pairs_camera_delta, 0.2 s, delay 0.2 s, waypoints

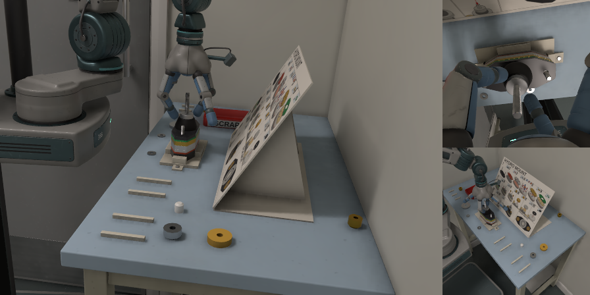R -83 -87 1069, -8 93 37, -85 13 -51, 41, tips 0 -30 157, 123 0 139, 0 30 157, -123 0 139. Base. Camera 430, 7 -93 -37

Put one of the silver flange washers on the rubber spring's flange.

position x=+4 y=-55 z=-21 rotation rx=+0.1 ry=-0.8 rz=-0.5 grip=-7 thumb thumb_x=+0 thumb_y=+6 thumb_z=+0 index index_x=+1 index_y=+0 index_z=+0 middle middle_x=+0 middle_y=-6 middle_z=+0 ring ring_x=-1 ring_y=+0 ring_z=-1 | base forward=+0 left=+0 turn_left=+0.0
